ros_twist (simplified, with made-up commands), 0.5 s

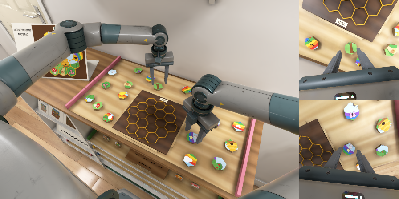R 494 -201 51, 0 0 -100, -51 -86 0, 56. L 709 64 49, 1 0 -100, -55 84 -1, 56. Base. Camera 120 -238 674, 55 35 -76, 49 -87 -4

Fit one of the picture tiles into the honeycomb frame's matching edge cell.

right_twist: {linear: {x: 0.000, y: 0.000, z: 0.000}, angular: {x: 0.00, y: 0.00, z: 0.00}}
right_gripper: {position: 0.056}
left_twist: {linear: {x: -0.009, y: 0.002, z: -0.035}, angular: {x: 0.00, y: 0.00, z: 0.01}}
left_gripper: {position: 0.056}
cmd_vel: {linear: {x: 0.000, y: 0.000}, angular: {z: 0.000}}
